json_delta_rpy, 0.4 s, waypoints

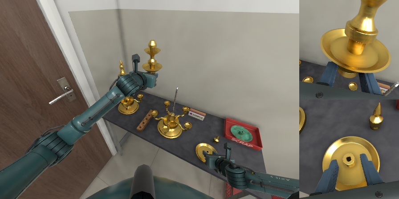R 374 -340 39, 70 -9 -71, -12 -99 1, 42. L 617 -37 390, 85 -45 -27, -47 -89 0, 36. Base. Camera 115 -4 662, 76 -3 -65, -4 -100 0

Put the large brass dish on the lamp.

{"right": {"position": {"x": 12.3, "y": -2.0, "z": -16.6}, "rotation": {"roll": 0.0, "pitch": -0.1, "yaw": 0.0}}, "left": {"position": {"x": -1.1, "y": 0.3, "z": 2.8}, "rotation": {"roll": -0.2, "pitch": -0.4, "yaw": 0.0}, "grip": 0.24}}
